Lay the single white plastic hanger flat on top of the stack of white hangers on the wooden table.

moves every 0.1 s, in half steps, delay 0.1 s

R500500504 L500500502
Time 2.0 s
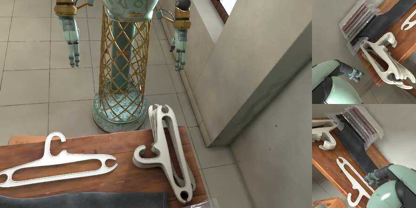C554 R458644396500600500522500402081t513490603i518589604m503590605e466563455 L545657417500600500478500598080t513510603i518411604m503411605e544566467

Rm500499500
R502500502i498500500m500484499 L502500504
R502500502i496500500m500463488 L502500504
Ri496500500m501454468
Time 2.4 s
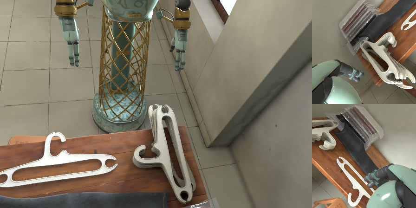C554 R458645396500600500522500402081t513490603i517589604m503579605e465563454 L545657417500600500478500598080t513510603i518411604m503411605e543566468

Ri497500500m502466463
hold
hold
Rm500499494
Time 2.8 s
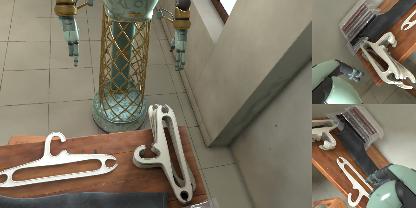C554 R458645396500600500522500402061t513490603i513589604m505537567e466563455 L545657417500600500478500598080t513510603i518411604m503410605e543566468

hold
R500504502 L500504502
R500512502e500516496 L500514502e500516496
R502524504e502530498 L502526502e500530498
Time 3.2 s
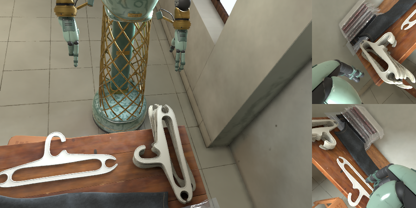C554 R458646396500600501522500402061t513489603i513589604m505537563e465564454 L545658417500600500478500598080t513510603i518411604m503411605e544567467

R502538504e502540496 L502536502e500538498
R502548502e498544490 L502546504e504546492
R500552502e496546488 L500552504e506550486
R500546504e498544492 L500546502e504546490
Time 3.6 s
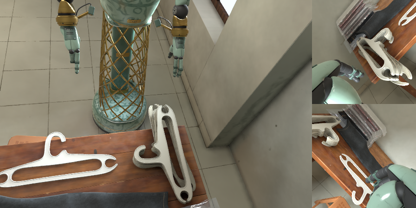C554 R458656396500600500522500402061t513489603i513589604m505537563e465573453 L545668417500600500478500598080t513510603i518411604m503410605e544576466

R502542504e500542496 L500540502e500542496
R502540504e502542496 L500540504e498542498
R500540504e502542496 L502540504e500542496
R500540502e500542494 L502540502e500542496
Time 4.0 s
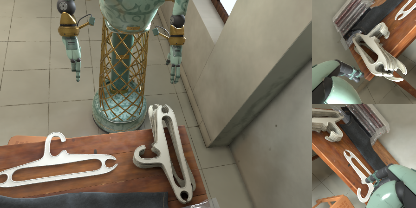C554 R458665396500600500522500402061t513489603i513589604m505537563e465582453 L545677417500600500478500598080t513510603i518411604m503410605e544585466

R502540502e500542496 L500540502e500542496
R502538502e502542498 L500538502e500542498
R500538504e502542496 L502538502e500542498
R500538504e500542496 L502538502e500542498
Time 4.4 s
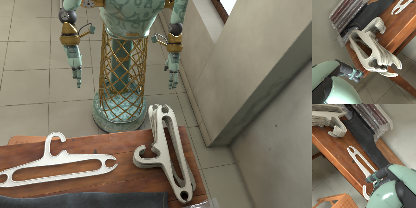C554 R458674396500600500522500402061t513489603i513589604m505537563e465591453 L545686417500600500478500598080t513510603i518411604m503410605e544594466

R500540502e500542496 L500540504e500542496
R502540502e500542496 L500540504e498542498
R502532502e504540502 L500532502e496538504
R500520502e506532504 L502520502e494528508
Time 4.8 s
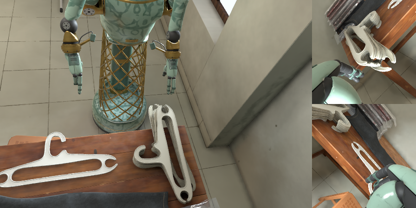C554 R458682396500600501522500402061t513489603i513589604m505537563e465598453 L545694417500600501478499598080t513510603i518411604m503411605e544601466

hold
hold
hold
R502502502
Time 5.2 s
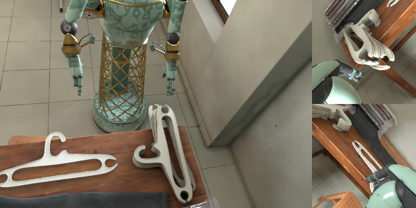C554 R458683396500600500522500402061t513489603i513589604m505537563e466602454 L545695417500600500478500598080t513510603i518411604m503410605e543604468

hold
R498502498t500504501i500496501
R492508474500504500500t500509500i500490498
R483516448500506500500t500512495i500486491
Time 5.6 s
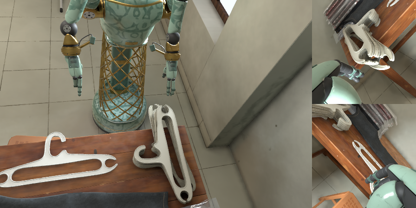C554 R457684394500600501521500402053t513494604i513583605m505537563e465603452 L545695417500600500478500598080t513510603i518411604m503411605e544604467

R475524426500508500500t500513489i500487487
R470530413498510500500t500510490i499495494
R470534409498512500500t500508498i500494500m500500498
R470536413498512500500t500501497i500499497m500500499
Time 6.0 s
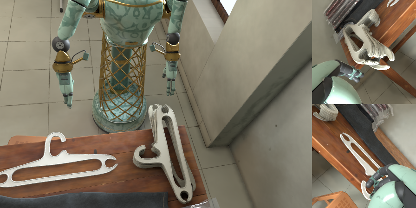C554 R451690375501600501514501401033t513508595i512570596m505537562e462612437 L545695417500600500478500598080t513510603i518411604m503410605e544604467

R472540414498510502500t500503499i501497499
R475544420496510502500t500511497i501490498m500500498
R479548436496510500500t500499498i500501498m500500501
R487542456498506500500t500500499i500499498m500500501
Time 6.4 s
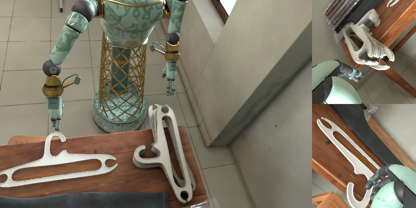C554 R446700358500600501506501400023t513515593i513563593m505537561e460629424 L545695417500600500478500598080t513510603i518411604m503410605e544604468

R494524478t500494498i499506499
R500506496498502500500
hold
hold
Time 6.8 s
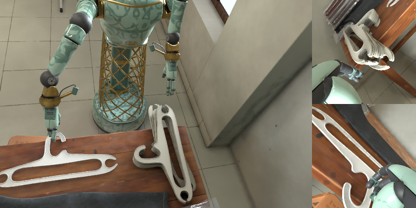C554 R445703354500600500505500400031t513509591i513569592m505537562e460633422 L545695417500600500478500598080t513510603i518411604m503411605e544604468

hold
hold
R500500506
hold
hold
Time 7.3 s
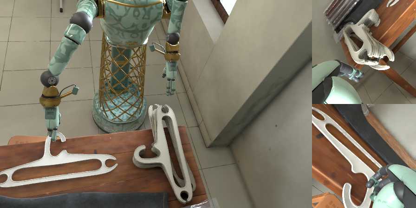C554 R445704355500600500505500400032t513509591i513569592m505537562e459633422 L545695417500600500478500598080t513510603i518411604m503410605e544604468

R500500504
R498510502
R496520500
R498526500
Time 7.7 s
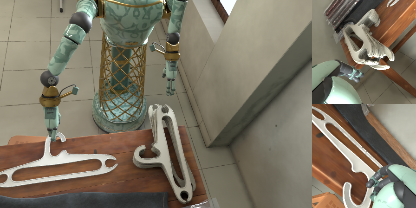C554 R444705354500600500505500400032t513509591i513569592m505537562e458635421 L545695417500600500478500598080t513510603i518411604m503410605e544604468

R500526502e502528492
R500522508
R500514512
R498508518
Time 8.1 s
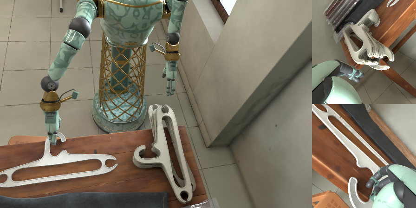C554 R444710354500600500505500400032t513509591i513569592m505537562e458638421 L545695417500600501478500598080t513510603i518411604m503410605e544604468

R496504526
R495500532
R495500534
R495502536
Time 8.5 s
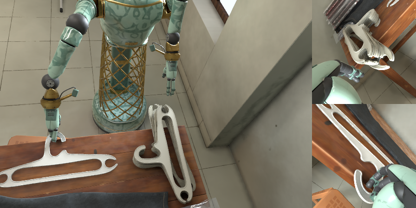C554 R443711359500600500505500400032t513509591i513569592m505537562e455633422 L545695417500600500478500598080t513510603i518411604m503411605e544604468

R495502540
R495502540
R495502536
R497502532
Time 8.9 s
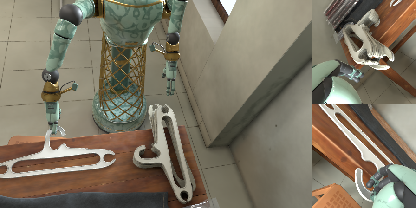C554 R441712367500600500505500400032t513509591i513569592m505537562e450628425 L545695417500600500478500598080t513510603i518411604m503410605e544604468

R498502526
R500500516
R502498506
R506484496
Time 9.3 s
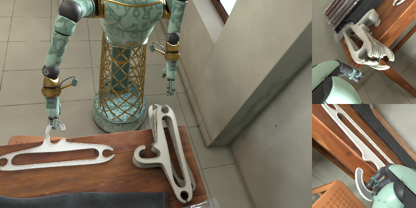C554 R440712370500600500505500400032t513509591i513569592m505537562e451626426 L545695417500600500478500598080t513510603i518411604m503410605e544604468

R512468486 L500500502
R523462466498502500500e530502497
R535462445
R547470427500502500500
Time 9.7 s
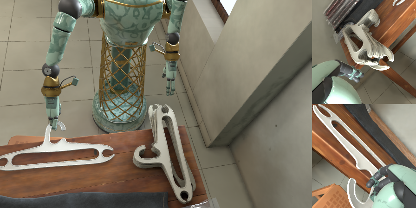C554 R443706366500600500504500400032t513509591i513569592m505537562e453625426 L545695417500600500478500598080t513510603i518411604m503411605e544604468

R551478417500504500500
R547490423
R535498439
R519500470
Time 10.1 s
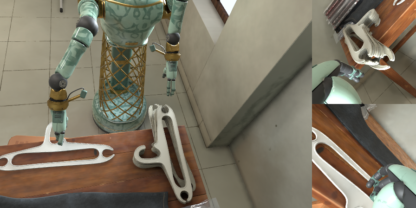C554 R453701348499600500503500400032t513509591i513569592m505537562e464639421 L545695417500600500478500598080t513510603i518411604m503411605e543604468

hold
hold
R500498506
R500500504500500500500
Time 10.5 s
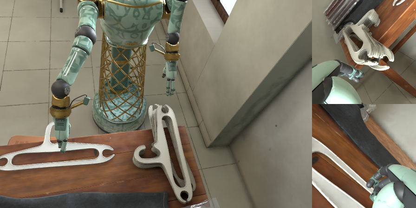C554 R455701344500600500503500400032t513509591i513569592m505537562e463645419 L545695417500600500478500598080t513510603i518411604m503410605e543604468

hold
R500500506
R500502508
R498514508500504500500
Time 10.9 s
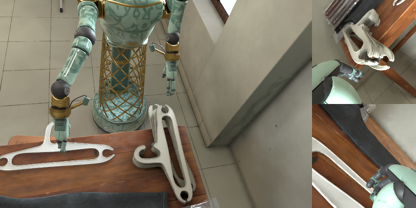C554 R455702343500600500503500400032t513509591i513569592m505537562e463645419 L545695417500600500478500598080t513510603i518411604m503410605e543604468

R494528508500506500500
R496536508
R498536508
R500530508
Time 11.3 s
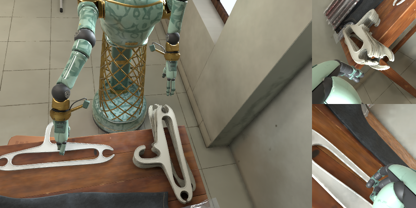C554 R454708344500600500500500400032t513509591i513569592m505537562e462649419 L545695417500600500478500598080t513510603i518411604m503411605e543604468

R500522506
R502512506
Ri500501500
hold
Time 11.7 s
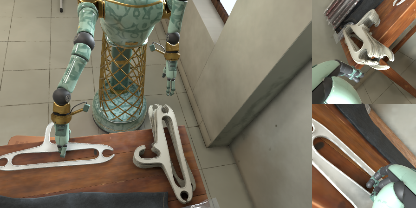C554 R454711344500600500500500400031t512509591i513570592m505537562e461652419 L545695417500600500478500598080t513510603i518411604m503411605e543604468

R500506506
hold
Rt501503500i501496500
Rt501505500i501495500
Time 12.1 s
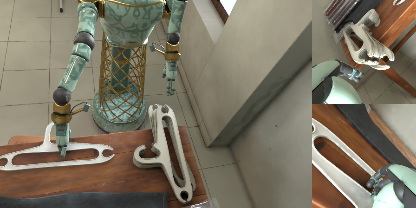C554 R454712344500600500500500400031t513510591i513569591m505537562e461652419 L545695417500600500478500598080t513510603i518411604m503411605e543604468

hold
Rt501506500i500495500
Ri500495500
hold
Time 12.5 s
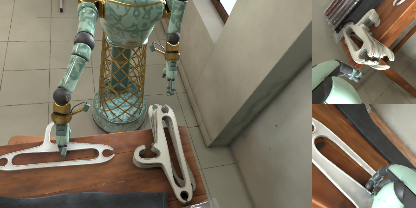C554 R454712344500600500500500400023t513515591i514563591m505537562e461652419 L545695417500600500478500598080t513510603i518411604m503411605e543605468

Ri501495501
Rt500500499i500498500
Rt500501499i500497499m500500499
Rt500503499i500496499m500500498
hold
Rt500504500m500500498
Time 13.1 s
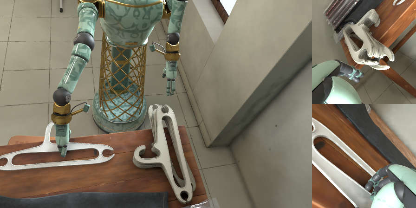C554 R454712344500600500500500400021t514516590i514562591m505537560e461652418 L545695417500600500478500598080t513510603i518411604m503410605e543604468

Ri501495499m500500498
R500502506t500504499i501494499
R500496506t500506499i501493499m500500498
R500486506t500507499i501492499
R502474508t500508498i501491497
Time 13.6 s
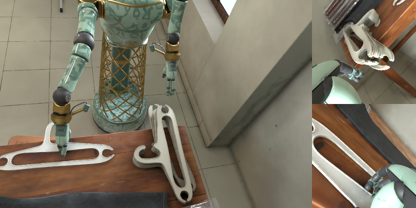C554 R454711344500600500500500400021t514516591i514562592m505537558e461651419 L545695417500600501478499598080t513510603i518411604m503411605e543604468

R502462508t500509498i501490497m500500498
R500444508t500508498i501491497m500500497
R500432508
R502430508m500500498
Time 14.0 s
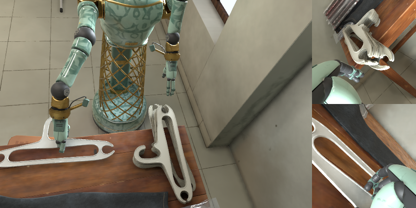C554 R454700344500600500500500400021t513515591i514561592m505537555e463643420 L545695417500600500478500598080t513510603i518411604m503410605e543604468

R502438506m500501498
R500462506t501510497i502490496
Rt501511497i502488496
R502498506t500513496i502487495
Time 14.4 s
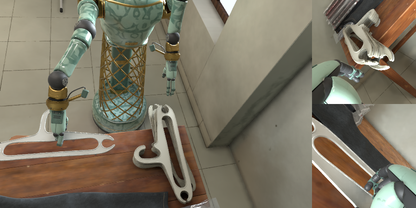C554 R454691344500600500500500400022t514516591i514561592m505538553e463639421 L545695417500600500478500598080t513510603i518411604m503411605e543604468

Rt500514496i502485494
R504498508t501515495 L502500506500502500500t500496501i500504501m500504500
R520492514498490502500t501516495i503484493 L502500514500510500500t500488501i500512501m500512500
R540484523498478502500e526484508 L502500524498520500500i500513501m500512500
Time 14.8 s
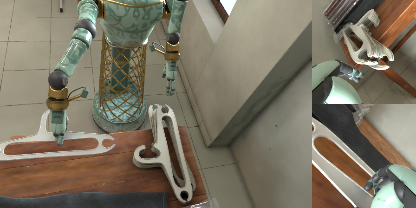C554 R456691344500600500503500400022t514516591i514561592m505538553e464638421 L545695418500600501482499598076t513505604i518417606m504416605e545604468

R557480531500470502500t501517494i503483492e530478513 L503502532500530500500t500489500i500510500m500511500
R567480535500466504500 L503502534500536500500t500492500i500504500m500502500
R569484535500462504500t501515495i503485493 L499502532500536500500t500497500m500503500
R569486535500462502500t501513496i503486494 L496502528500538500500t500491500i500505500m500504500
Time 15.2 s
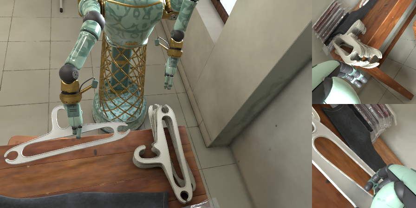C554 R467687350497600499525500403022t514516591i514561592m505538553e470632424 L545696424500600500503500600056t513494605i518426606m504424605e555604471

R569488533498462502500t501515496 L494500524500538500500t501481498i500512499m500508499
R569490533498462502500t501516495i502484493 L494500524500536500500t500502500i500499500m500501500
R569494535500464502500t501517494i502483492 L492502522500536500500i500495500
R569496535498464502500t500513496i501487495m500500499 L492502518502538500500
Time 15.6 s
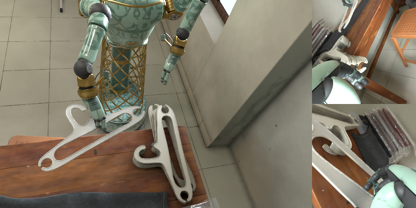C554 R485685358495600497554500416022t514515591i514561592m505538553e475626430 L544696429500600499535500594049t513490605i518429606m504428605e569606475

R569496535498462502500t500508498i501492497 L492502514502538500500
R569498535498462502500e508498504 L490502512500536500500
R569498533498464502500t500509497i501491496e504500502 L488502512500536500500
R569500533498464500500e502504498 L488500510500538500500
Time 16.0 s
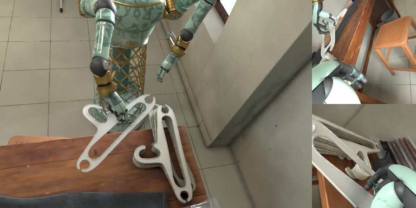C554 R501684365494600494576500435022t513515591i514561592m505538552e478624432 L542696432500600500560500580055t513494605i518427605m504427605e576609477

R569502535498462500500t500508498i501491497e504508496 L488500508500538500500
R567502535498462500500t501509497e506512494 L486502506500536500500
R567504533498462500500t500508498e508520492 L486502504500536500500
R565508533498462500500t501510497i502490496e510526490 L488500504500536500500
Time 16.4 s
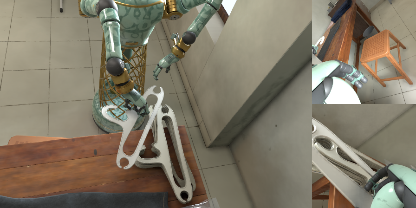C554 R516685371496599491592500460022t514516591i514561592m505538552e479625432 L540697433500600500581500559055t513494605i518427605m504427605e583614476

R565510533496464500500t500508498i501491497e512530488 L488500504500536500500
R563512533496464500500e514536486 L488500502500538500500
R559518531498462500500e518550484 L488500502500538500500
R551526529498464500500e518556484 L488500500500536500500
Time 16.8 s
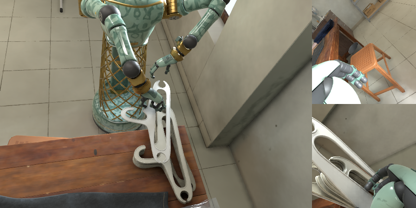C554 R531688378498599487599501488022t514516591i514561592m505538552e483632430 L538697433500600500594500534055t513494605i518427605m504427605e586620473

R532536519498476498500 L490500500500530500500
R512542510498486498500 L492500502500524502500
R500538508 L494500502500514502500
R496528506 L496500502
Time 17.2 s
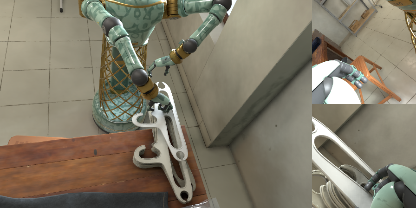C554 R536696380500599486600500501022t514516591i514561592m505538552e485639428 L536697433500600500599500516055t513494605i518427605m504427605e588624470

R496520506
R496514506
R496508506
hold
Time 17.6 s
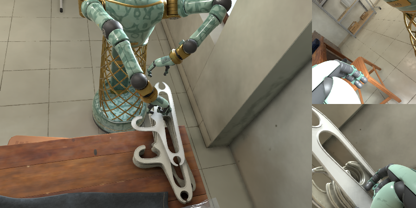C554 R536699380500599486600500500022t514516591i514561592m505538552e485641428 L536697433499600500599501516055t513494605i518427605m504427605e588624470

hold
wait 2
Rt500510497i502490496 L496500504
Rt500511497i502488495
Rt500513496i502487494
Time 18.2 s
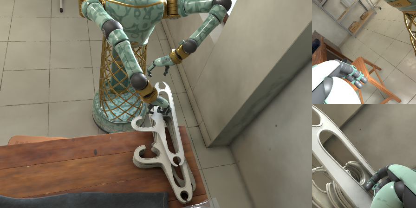C554 R536699380500599486600500500022t514516591i514561592m505538552e485641428 L536697433499600500599501516055t513494605i518427605m504427605e588624470

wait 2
Rt500507499i501493498
Rt501500500i500499500
Rt500498500i500502500
Rt500497500i500503500
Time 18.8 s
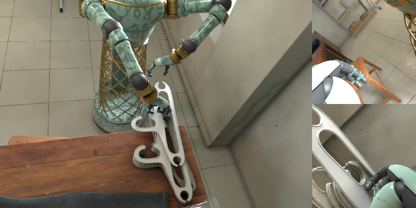C554 R536699380500599486600500500022t514515591i514562592m505538552e485641428 L536697433499600500599501516055t513494605i518427605m504427605e588624470

Rt499496500i499504500
Rt498495500i499507500m500499502
Rt498497500i499507500m500499505
Rt499499500i499506500m500500506
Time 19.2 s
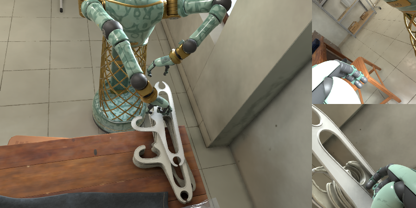C554 R536699380500599486600500500030t512510591i513568591m505537554e485641428 L536697433499600500599501516055t513494605i518427605m504427605e588624470

Rt501500499m500500505
Rm500500505
R496494504
R494478506m500500503
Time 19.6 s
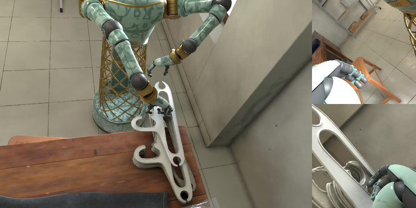C554 R536699380500599486600500500031t513510591i513571591m505537561e485641428 L536697433499600500599501516055t513494605i518427605m504427605e588624470

R490462506500504500500i500498500
R484448506502514500500
R470440507504524498500
R452440507506530498500i500499500
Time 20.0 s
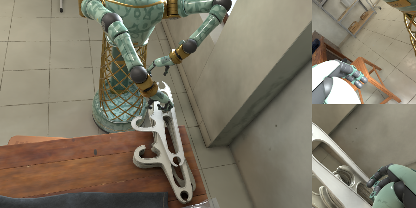C554 R533689380499599488600500490031t513510591i513569591m505537562e483631431 L536697433499600500599501516055t513494605i518427605m504427605e588624470

R440446505508532498500
R432452501508534498500
R426458499506534500500
R424464497506534498500
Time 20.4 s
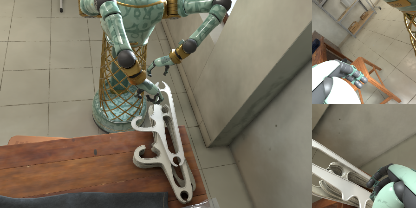C554 R519678380498600493594500465030t513510591i513569591m505537563e475617436 L536697433499600500599501516055t513494605i518427605m504427605e588624470

R424470497506534498500
R422476495506534498500
R426482493506530498500
R438490493506524498500
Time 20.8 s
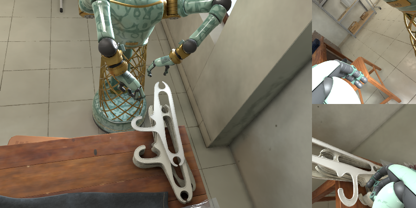C554 R503672379499600499582500443030t513510591i513569591m505537563e468610440 L536697433499600500599501516055t513494605i518427605m504427605e588624470

R458494495504516498500
R480498500500508500500
hold
R500500502
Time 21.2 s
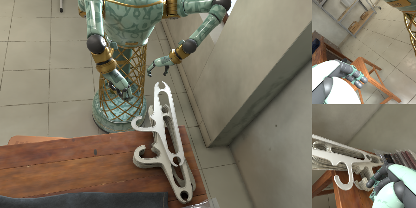C554 R497671378500600500577500437030t513510591i513569591m505537563e466609441 L536697433499600500599501516055t513494605i518427605m504427605e588624470

hold
hold
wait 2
R496500502
hold
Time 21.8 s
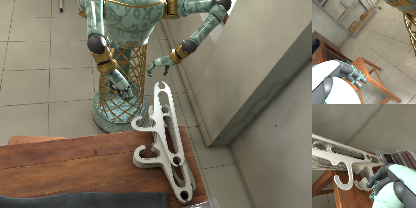C554 R497671378500600500577500437030t513510591i513569591m505537563e466609441 L536697433499600500599501516055t513494605i518427605m504427605e588624470

hold
hold
L506502484500504498500
L513504466
L511504456500502500500
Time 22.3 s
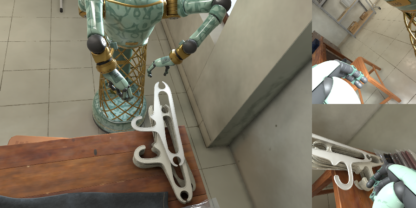C554 R497671378500600500577500437030t513510591i513569591m505537563e466609441 L537697431500600500599500514055t513494605i518427605m504427605e588625468

L507500454
L503500460
L501500466
L501498468
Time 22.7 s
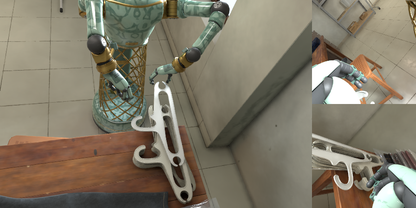C554 R497671378500600500577500437030t513510591i513569591m505537563e466609441 L539697421500600501599500514055t513494605i518427605m504427605e586629463

L501498468
L503500464
L503500460
L503500458
